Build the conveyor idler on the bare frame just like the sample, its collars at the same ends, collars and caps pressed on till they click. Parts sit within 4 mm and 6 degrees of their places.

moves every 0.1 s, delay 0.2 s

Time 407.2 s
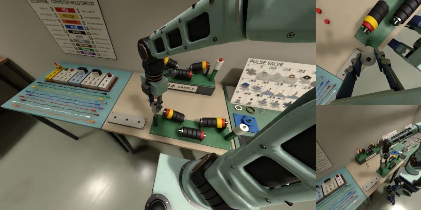C554 R495610329500600500568500426038e543501267

R500522500
R500529500
R499525500
R500516500
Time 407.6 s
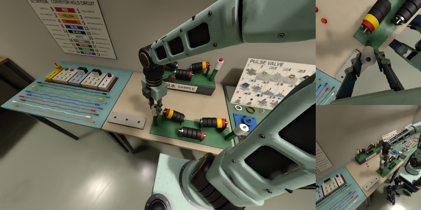C554 R495617329500600500567500426038e546502274

R500508500
hold
hold
R500501500500500500516
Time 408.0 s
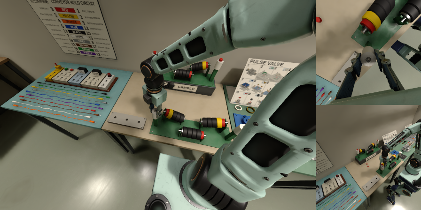C554 R495625329500600500568500426038e547505280

hold
hold
hold
R500498500
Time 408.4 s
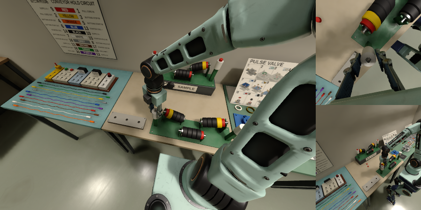C554 R495625329500600500568500426048e548505280

R500488501
R500475501e497494481
R500462503e492492472
R501453507e487493470
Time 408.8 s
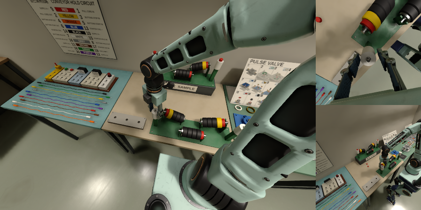C554 R495623329500600500568500426054e547504278

R500456516
R500465526
R500483537499502500500
R500503545500503500500
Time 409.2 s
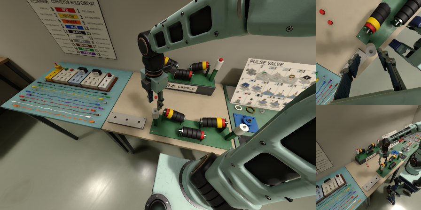C554 R495605334500600501567501426054e544501269

R499521547500504500500
R499531545500504500500e509526555
R500536542501505499500e504528550
R500538539501505500488
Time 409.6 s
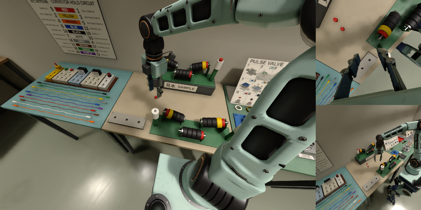C554 R494604351500600499565500424054e551508288

R499539536501504500500
R500541536501504500500
R500542535501505500500
R500543534502505501500
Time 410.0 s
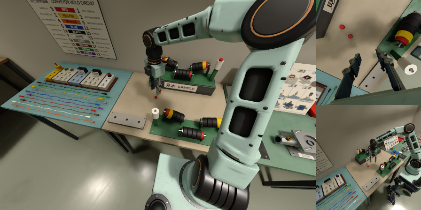C554 R494620368500600499559499419042e551520309

R499544533502504501500e495532530
R500542530501504500500e495534528
R500536523501503500500
R500529516501502500500
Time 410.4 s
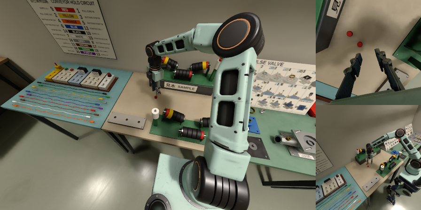C554 R494639383500600499554499416042e548534323

R500516509
hold
hold
R500499500501500500500
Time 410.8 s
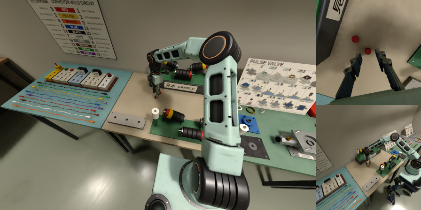C554 R494651390500600499551499414042e545544330

R500501500
R499510499
R499520498
R499522499
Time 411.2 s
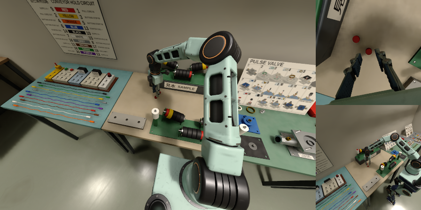C554 R494651390500600500551500414042e545544330

R500518500
R499510500
hold
R500500500
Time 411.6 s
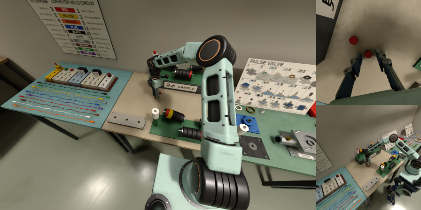C554 R494660390500600500551500414042e544547332

R501500500500500500460
R500500500500500500460
R500500500500500500461
hold
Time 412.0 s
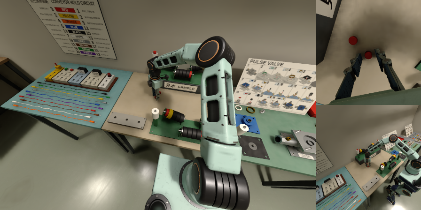C554 R493660390500600500551500414039e544548332

hold
hold
R500499500
R500488499
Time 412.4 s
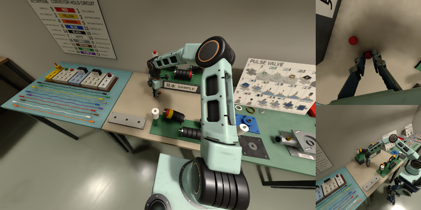C554 R493660390500600500551500414021e544548332

R501474496e506486492
R503460489e510477485
R505453482e511469478
R506451475e511465472
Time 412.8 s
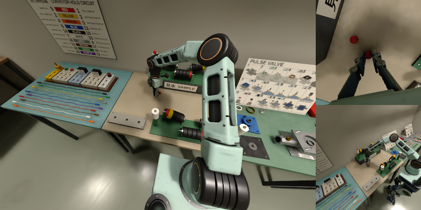C554 R494655389500600500551500414020e545545330

R507454470e510465469
R508456466e509465466
R507459464e508467464
R507462462e506469461
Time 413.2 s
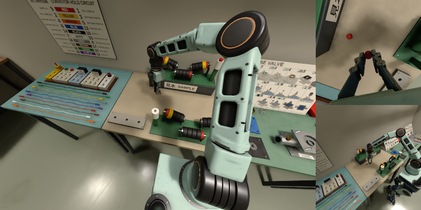C554 R496634379500600501551501414020e550529318

R506464458e504470456
R505468455e500471453
R504472452e495472448
R502480449e488474444
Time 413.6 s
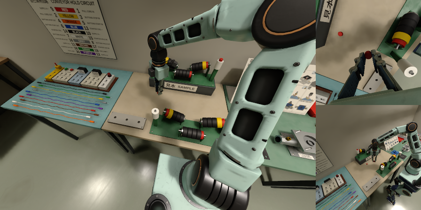C554 R499617362500600501551501414020e553514300

R500489447e478478441
R497499456
R496506467
R497506483
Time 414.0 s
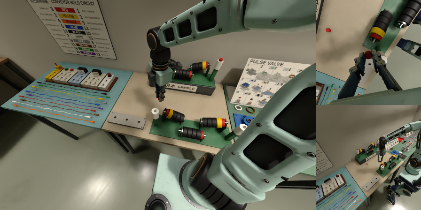C554 R501608341500600501551501414020e547503274

R499503494
hold
hold
hold
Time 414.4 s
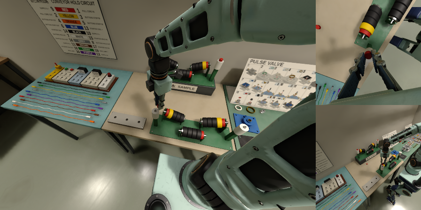C554 R500610332500600500551500414020e539500264

R492501497
R486503493
R488507494
R493509497
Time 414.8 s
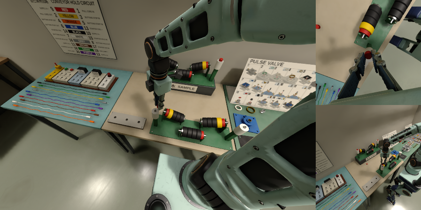C554 R498610331500600500551500414020e539500265

R497508499
R499507500
R500506500
R500507500
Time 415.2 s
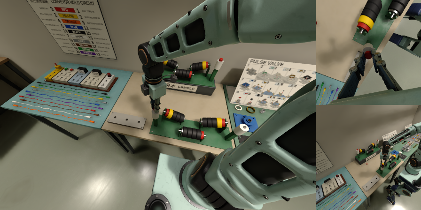C554 R495613329500600500551500414020e542501268

R500508500
R500509500
R500512500
R500515500
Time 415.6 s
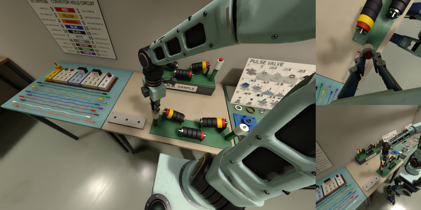C554 R494616329500600500551500414020e543502272

R500515500
hold
hold
R500508500
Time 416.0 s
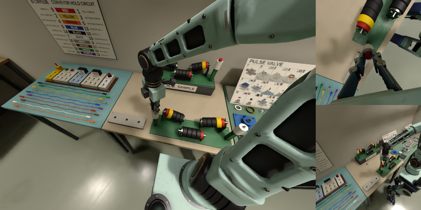C554 R494617330500600500551500414021e544502274

R500505500
R500501500
R500498500
hold
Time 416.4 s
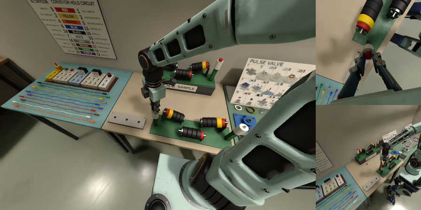C554 R494617330500600500551500414020e543502272

hold
hold
R500499500500500500521
hold
R500500500
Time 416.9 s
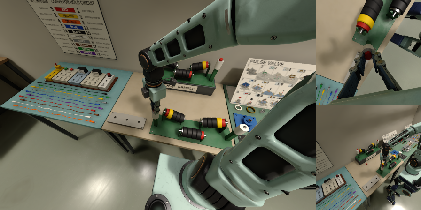C554 R495617329500600500551500414020e543502271

hold
hold
hold
R500498500
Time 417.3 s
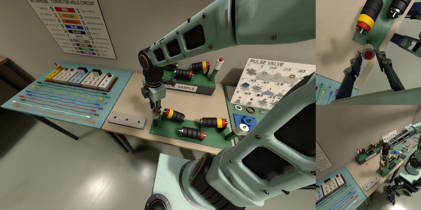C554 R495617329500600500551500414042e543502271

R500487501e497498491
R501475503e492496482
R501472511e497498492
R501476522
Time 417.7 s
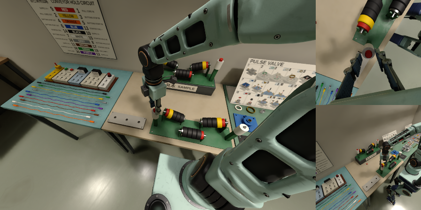C554 R495613330500600500551500414042e543501269

R502491536
R503508545499501500500
R503522547500506500500
R502527545501511500500
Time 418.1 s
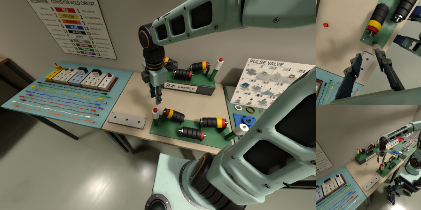C554 R495606341500600500551500414042e546503275

R502528542501515500500e503523544
R503529541501517500500e501524539
R504530540501518500500
R503531539502518500500
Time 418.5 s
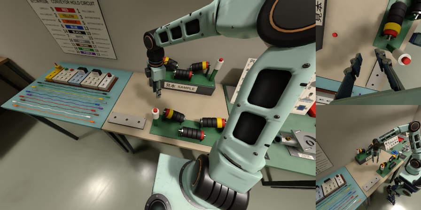C554 R496618361500600499535499406042e551513298

R503531539502519500500
R504530538502519501500
R505531538501519501500
R505531538501518500500e494530527
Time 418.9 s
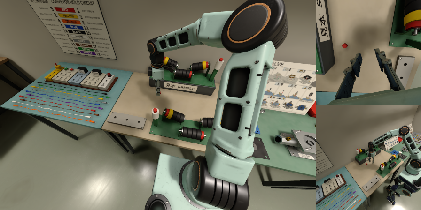C554 R498631378500600499508499400042e548524314

R504531539502518500500e493532526
R505529537502518500500
R505523531501514500500
R504516523501508500500
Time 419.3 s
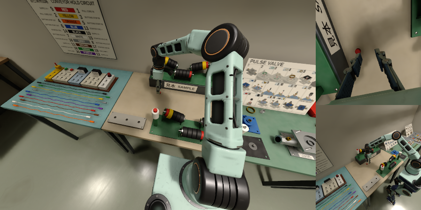C554 R500645394500600499480499402042e544538326

R502508513
hold
hold
hold
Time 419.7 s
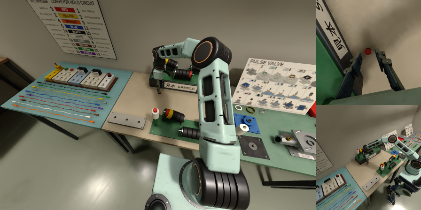C554 R501651402500600499470499405042e541548332

hold
hold
R500511500
R499522501
R499523501
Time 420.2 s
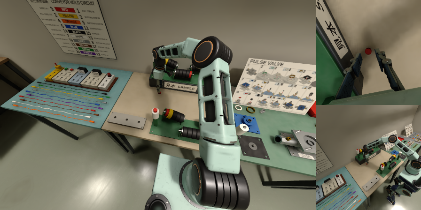C554 R501651402500600500470500405042e541547332

R500517500
R500508500
R500503500
hold
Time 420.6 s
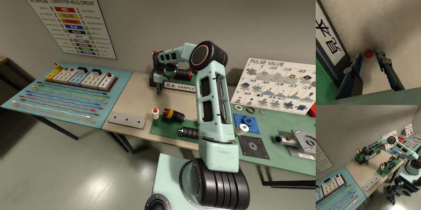C554 R501659403500600499470500405042e540551334

R500500500500500501460
R500500500500500501460
R500500499500500500461
hold
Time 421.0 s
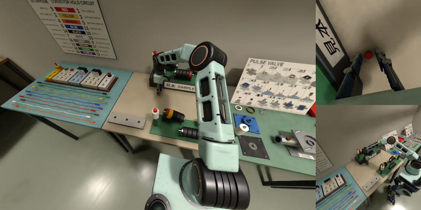C554 R501660403500600500470500405038e541552334

R500500500
hold
R500498500
R502488498e506493496
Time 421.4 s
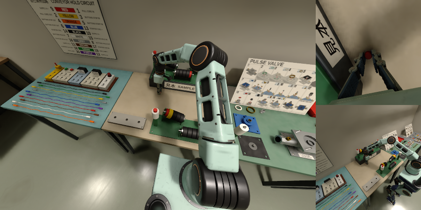C554 R501660403500600500470500405021e541552334

R507477494e510484491
R518470484e517471483
R528469474e524464476
R535470468e527461470
